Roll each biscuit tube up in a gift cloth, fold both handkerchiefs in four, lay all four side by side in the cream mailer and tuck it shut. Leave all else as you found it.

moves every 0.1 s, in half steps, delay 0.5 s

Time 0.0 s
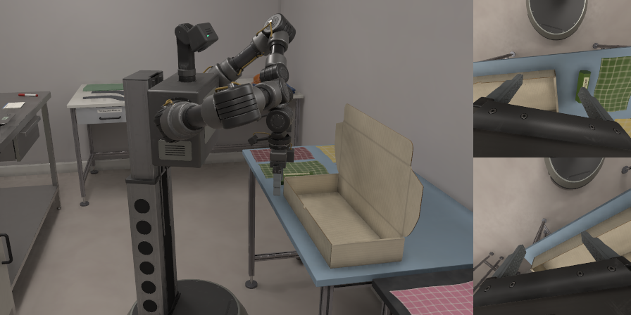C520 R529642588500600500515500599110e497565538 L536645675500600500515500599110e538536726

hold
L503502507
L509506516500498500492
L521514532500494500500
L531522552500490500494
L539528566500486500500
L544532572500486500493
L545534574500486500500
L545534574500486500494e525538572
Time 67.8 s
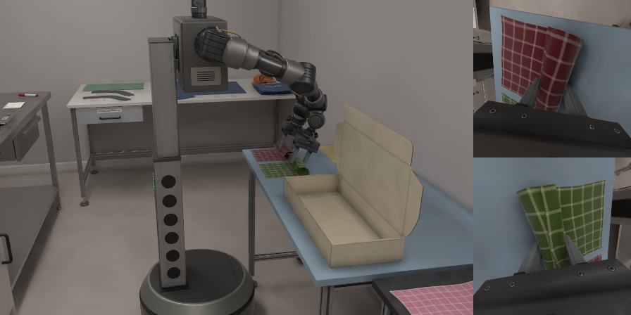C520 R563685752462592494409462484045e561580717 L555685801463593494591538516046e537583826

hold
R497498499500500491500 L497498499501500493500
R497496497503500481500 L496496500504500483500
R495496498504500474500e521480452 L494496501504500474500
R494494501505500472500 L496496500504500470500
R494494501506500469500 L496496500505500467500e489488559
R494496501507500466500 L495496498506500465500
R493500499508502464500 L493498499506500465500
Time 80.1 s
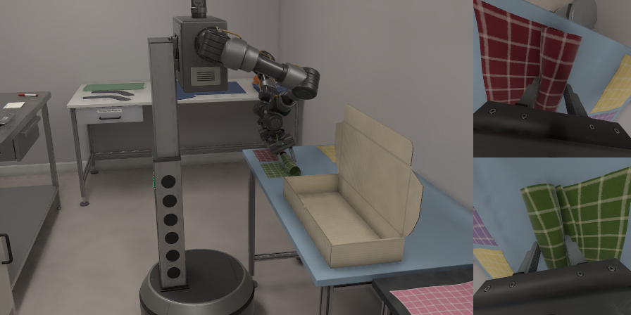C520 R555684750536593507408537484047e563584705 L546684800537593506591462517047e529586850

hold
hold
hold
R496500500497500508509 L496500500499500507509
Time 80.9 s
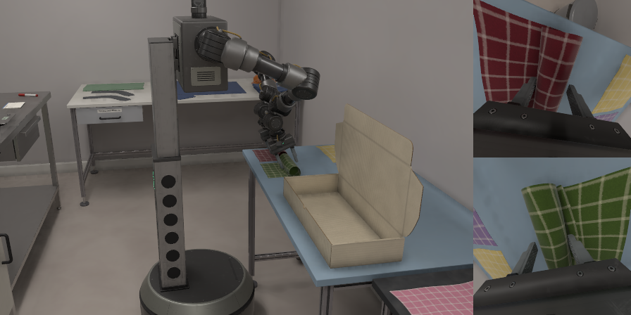C520 R555685750536593507408537485061e563584705 L547684800536593506591463516061e529586850

R497498499494500535500 L498498501494500535500
R500498500494500537500 L501498502494500537500
R500498500493500540500 L501498502493500538500e515484480
R502498499495500539500 L500498500493500538500
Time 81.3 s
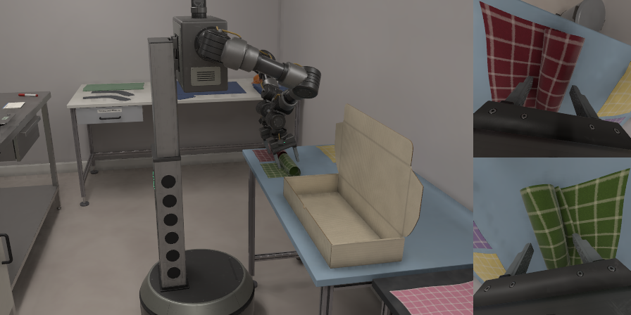C520 R554684750527596504405528484078e564582704 L545684800527596504595472517078e529585851

R500498500494500537497 L502498499494500537497
R500502500494500535500 L499502498494500535500
R498504501494500531500 L499504498494500531500
R496504502496500526497 L497506499494500527497
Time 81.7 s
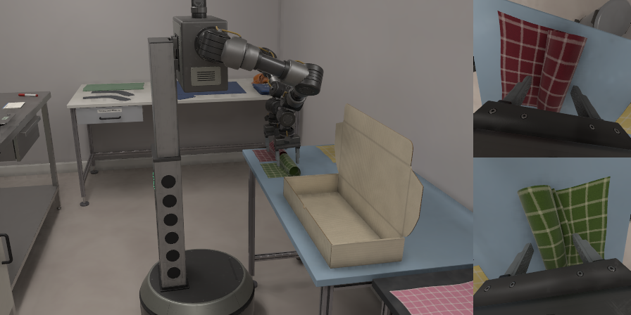C520 R553684750500600500401500483078e566579701 L545684800500600500598500518078e532581849

R496504502496500521500 L497504499496500521500
R498502501497500514497 L497502499499500513497
hold
R500500500500500500497 L500500500500500500497
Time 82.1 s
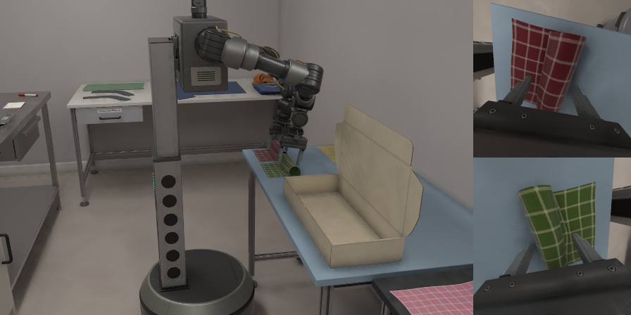C520 R554684750478597497404477483075e565579704 L545684799478597496596522517075e534581844

hold
hold
R503500501500500500497 L503500501500500500497
R506500499 L505500502
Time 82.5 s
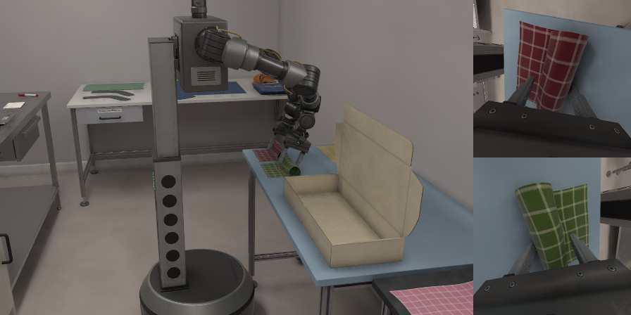C520 R553685750463593494409462484069e563581709 L544685799463593494591538516069e535583837

R504500500500500500497 L504500500500500500497
R502500499
R500500500500500500497 L500500500500500500497
hold
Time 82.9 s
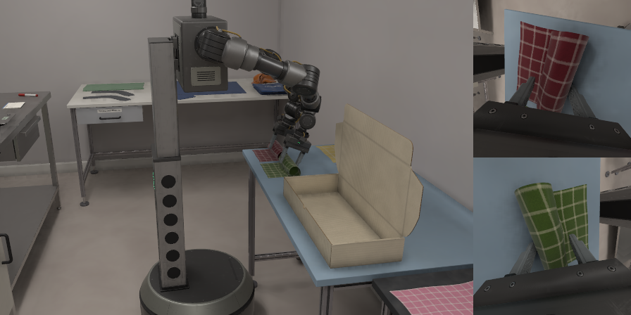C520 R553685750463593494409462484066e563581709 L544685799463593494591538516066e535583836

R500500500500500500497 L500500500500500500497
hold
R500500500500500500497 L499500498500500500497
hold
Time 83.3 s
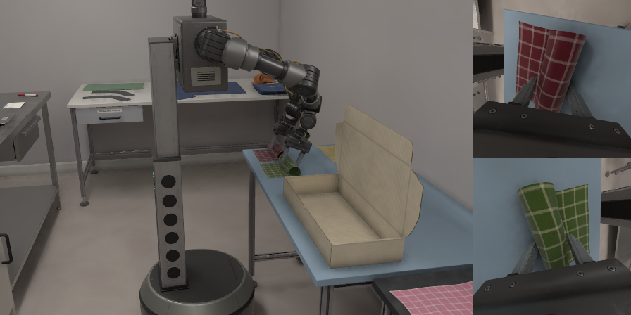C520 R554685750463593494409462484060e563581709 L545685800463593494591538516060e535583836

R500500500500500500497 L498500501500500500497
hold
L500500500
hold
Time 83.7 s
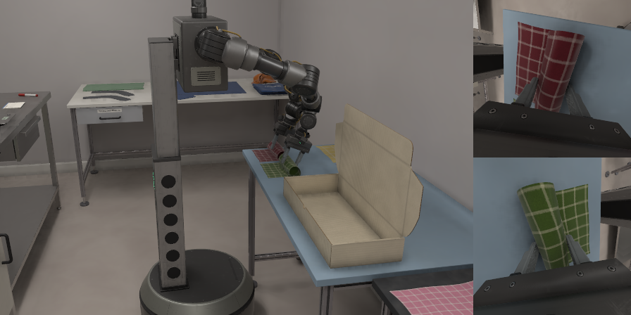C520 R554685750462593494409462484051e563581710 L545685800463593494591538516051e535583836

hold
hold
R497498499500500491500 L498496501500500491500
R497496499503500481500 L497494499504500483500
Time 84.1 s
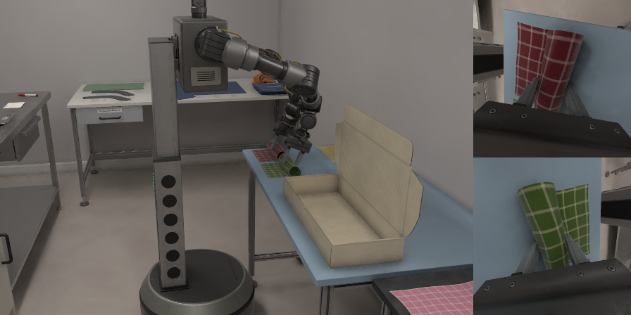C520 R554685750462592494409462484051e563581710 L545685800463593494591538516051e535583836

R496494500504500474500 L496494502505500476500
R496494500505500472500e510486474 L496494500505500472500
R495496498506500469500 L495496498505500467500
R495496498506500465500 L495498498506500465500
R496498500506500465500 L496498500506500463500
R496498500507500462500 L496498500506500463500
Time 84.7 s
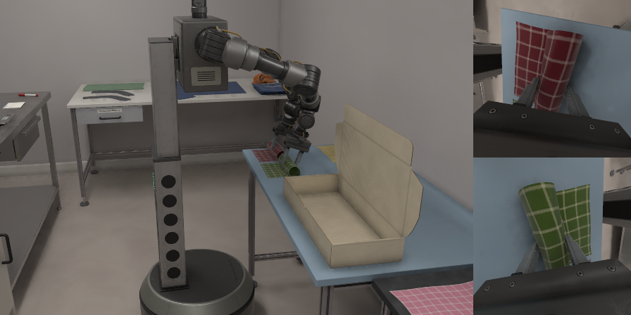C520 R554685750470595495406470484051e564580705 L545684800470595495594531517051e534582841

R495500498506500463500 L495500498506500463500
R493500499506500463500 L495500498506500465500e494510502
R496500500505500467500 L496500500507500466500
R496500500506500469500 L497500499505500467500
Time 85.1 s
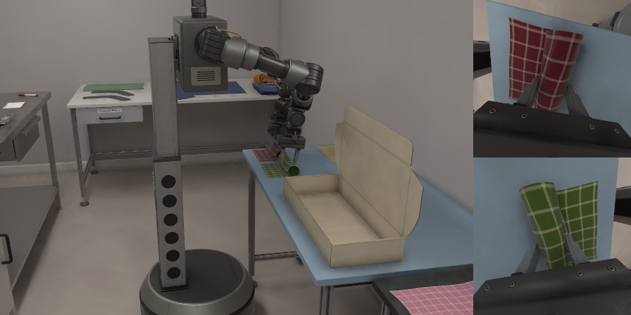C520 R553684750489599498402489483051e565579702 L544684799489599498598511518051e532581847

R496500500505500472500 L495502498505500472497
R496502500503500477500e490514526 L496502500504500479500
R498500501503500486500 L497500499503500486497
R500500500502498495497
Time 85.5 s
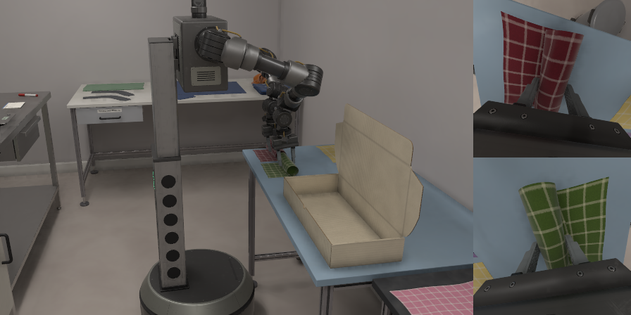C520 R552684750518598503403519483051e564582703 L543684799518598503597482517048e530584850

hold
R502500499500500500500
R500500500498500501497
hold
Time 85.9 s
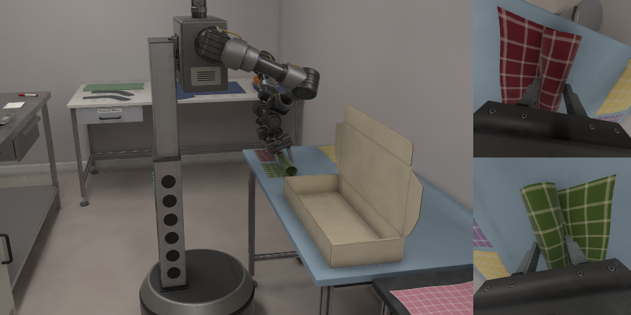C520 R551684750534594506408535484048e563584706 L543684799534594506592465517046e529587850

R500500500500500500500
hold
hold
hold
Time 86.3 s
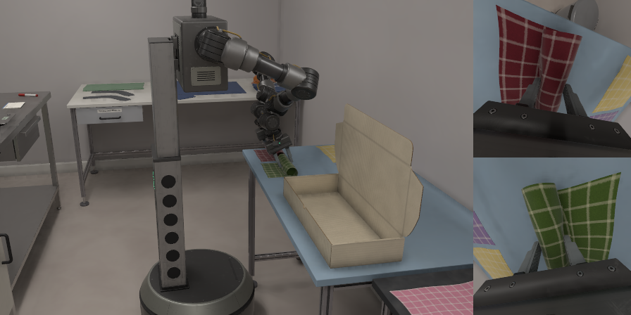C520 R551684750537593507409537484045e562584707 L543684799537593506591463517046e528587849

R500500500500500500514 L500502500500500500514
hold
L500500500
hold
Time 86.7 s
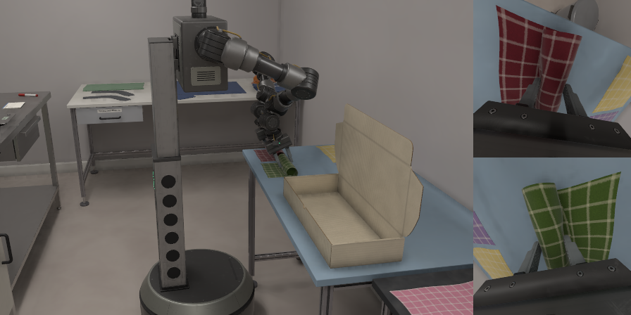C520 R551684750537593507409537484045e562584707 L542684799537593506591463517046e528587849

hold
hold
R497500499497500508511 L498500501500500509510
R495500498496500517521 L496500500497500519520
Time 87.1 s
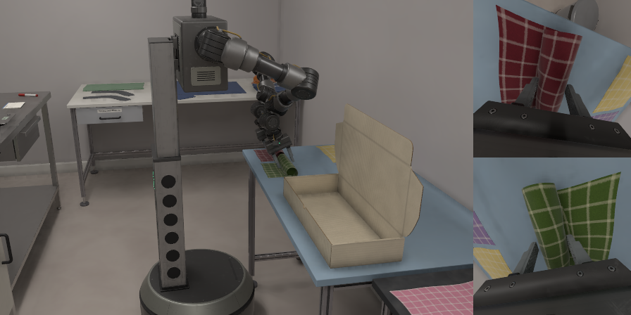C520 R551684750537593507409537484059e562584707 L543684799537593506591463517060e528587849

R495500498496500526500 L496500500496500526500
R496500500496500530500 L495502498495500528500
R497500499495500533500 L496500500495500533500e510478502
R498500501494500535500 L498498501494500535500
R498498501494500537500 L500496500492500536500
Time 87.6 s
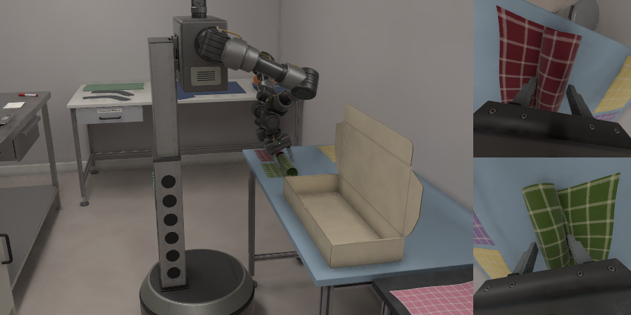C520 R551684750535594506408535484064e563584707 L542684799535593506592464517060e529587849

R500498500494500537500 L500498500493500538500
R502498499494500537500 L502498499493500538500
R502498499494500535497 L502500499494500537497
R501500502494500535500e497498523 L500500500495500535500
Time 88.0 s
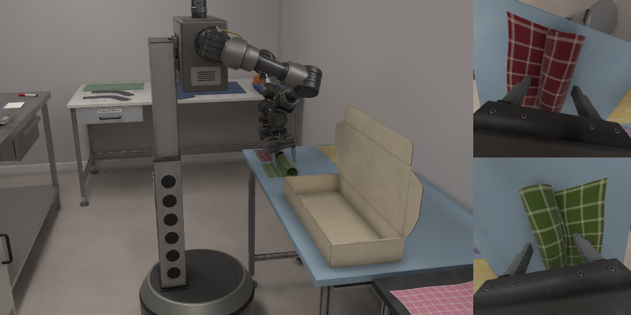C520 R550684749516599503403516483080e564581702 L541684799516599503597484518080e530584850

R498504501494500531500 L498502501494500531500
R498506501494500527497 L497504499494500527497
R496504500496500521500 L497506499496500521500
R498502501499500513497 L499504498497500512497
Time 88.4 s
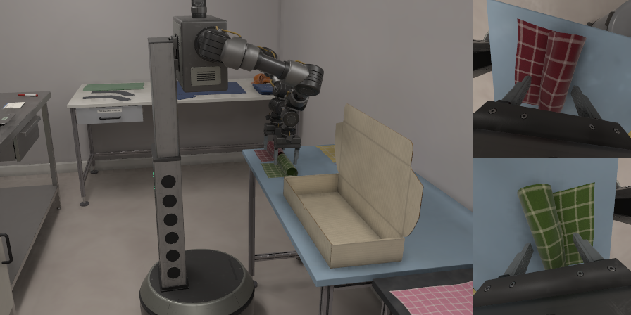C520 R550684749490600499402490483080e565580701 L541684799490599498598510518080e532582848

hold
R499500498500500500497 L500500500500500500497
L498500501
L498498501500500500497
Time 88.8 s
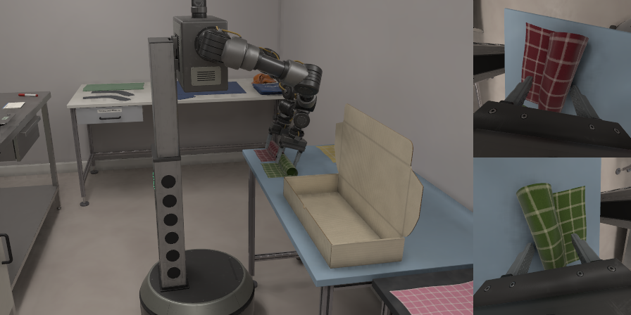C520 R550684749468595495407468484074e564580706 L541684799468595494593532517075e533582842

R503500501500500500497 L500500500
R504500500 L504500500500500500497
R504500500498500501497 L504500500
L503500501502500499497
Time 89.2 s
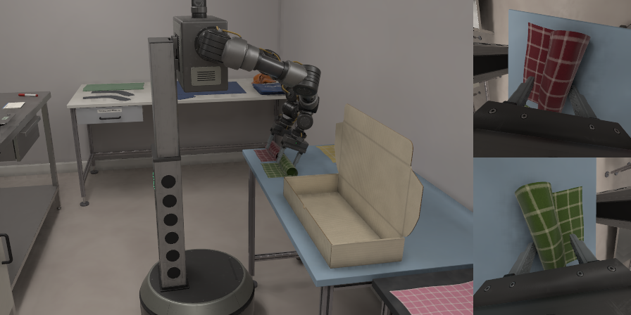C520 R550685749463593494409462484068e564581707 L541685799463593493591538516069e534583839

R500500500500500500497
L501500502500500500496
R500500500500500500497
L500500500500500500497
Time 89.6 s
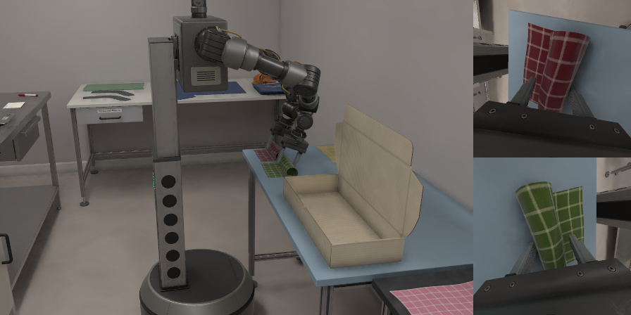C520 R550685749463593494409462484062e564581708 L542685799463593493591538516063e534583839

R500500500500500500497
L500500500500500500497
R500500500500500500497
L499500498500500500497
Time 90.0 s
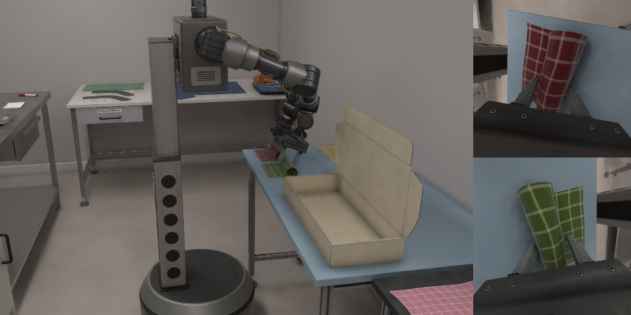C520 R551685749463593494409462484059e564581708 L542685799463593494591538516056e534583838

R500500500500500500497
L500500500500500500497
R498500501500500500497
L500498500500500500497
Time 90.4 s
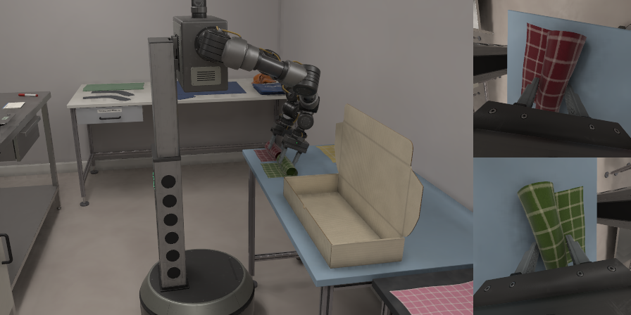C520 R551685749463593494409462484050e563581708 L542685799463593493591538516050e534583838

R500500500500500500497
R500500500 L500500500500500500497
R500500500500500500497 L500500500
hold
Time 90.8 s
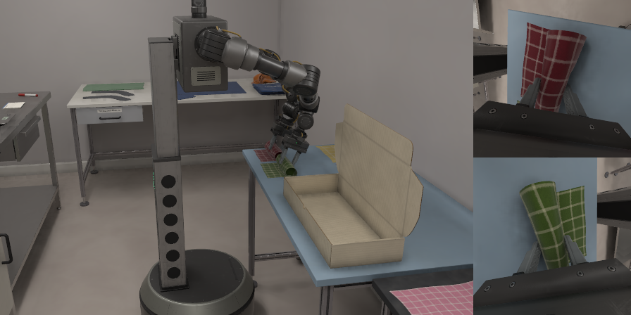C520 R551685749463593494409462484046e563581708 L542685799463593493591538516045e534583838

hold
R497498499502500490500 L498498501503500492500
R497496499503500481497 L497494499504500483500
R496494500504500474500 L496494500504500474500
R496494500504500470500 L496494500504500470500
R496496500506500465497 L494496501505500465500e492490536
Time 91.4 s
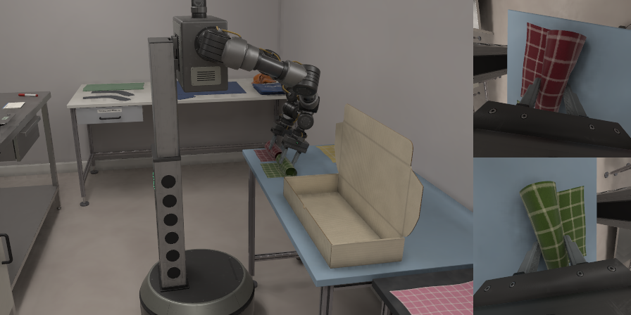C520 R551685750462592494409462484046e563581708 L542685799463593493591538516044e534583838

R496498500507500462497 L495496498506500463500
R493498499507500462500 L495496498507500462500
R493498499507500462500e498502505 L493498499507500462500
R493500499507500462500 L493500499507500462500
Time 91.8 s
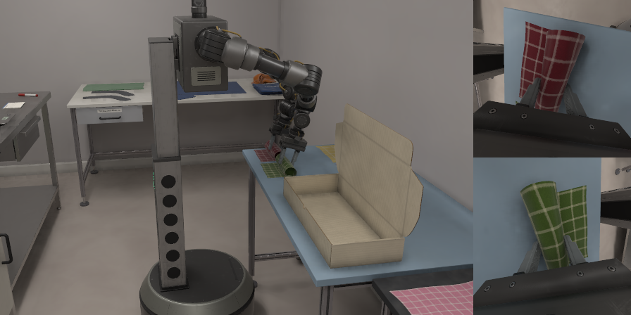C520 R550684749472596495405472483046e565580704 L542684799473596496595528517044e533582843

R496502500506500463500 L494502501507500462500
R495504498506500465500 L496502500506500465500
R497504499505500467500 L495500498505500467500
R497504497504500470500 L497500497505500472500
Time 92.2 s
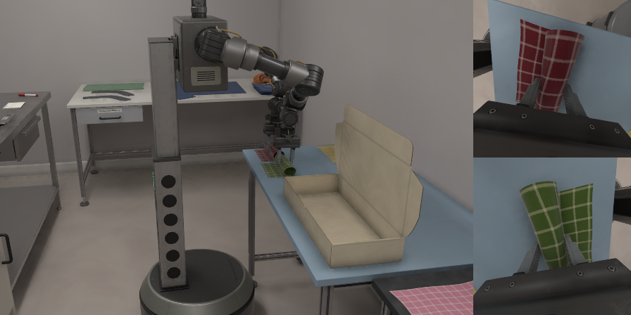C520 R549684749498600500402498483046e565580701 L541684799498600500598502518045e531581849

R497502499502500475500 L497500499505502476500
R497502499503500486500 L498500501503502486500
Re495504513
hold
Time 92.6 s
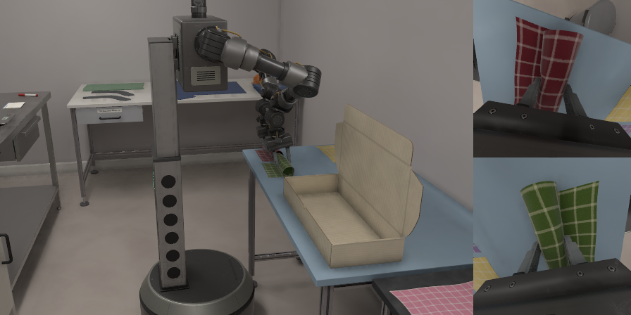C520 R548683749524597504404524483047e564582704 L539684799524597504595476517045e529585850

hold
R502502499498500501514 L499500498500498500514
hold
L500500500
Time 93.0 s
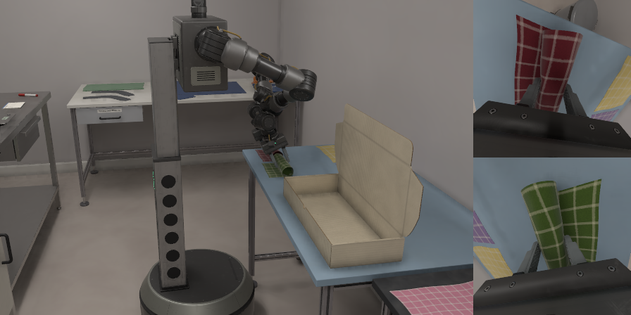C520 R547684749539592507410540484047e561587709 L539684799539592506590460516045e528589848

hold
R500500500
hold
hold
